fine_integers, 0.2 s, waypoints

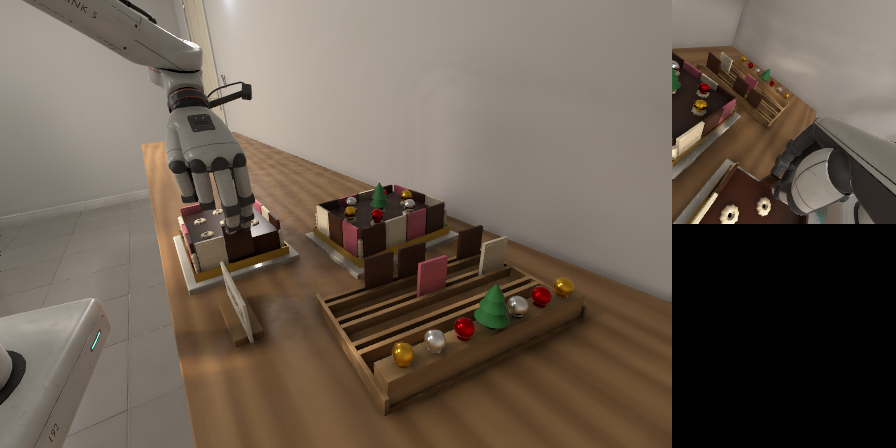R 431 154 905, 0 -1 -100, 19 -98 1, 2, tips 21 54 176, 34 77 178, 9 77 178, -15 61 80, -31 59 72. Camera 438 -406 1121, 27 87 -41, 94 -33 -6
43148,15424,90479,31206,2969,4,151,2119,5433,17643,3429,7678,17795,893,7749,17804,-1456,6074,7971,-3105,5903,7222

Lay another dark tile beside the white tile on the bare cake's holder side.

43146,15531,88980,31225,2980,23,0,2227,6427,17355,3300,7145,17610,854,7257,17593,-1452,6065,7965,-3005,5870,7292
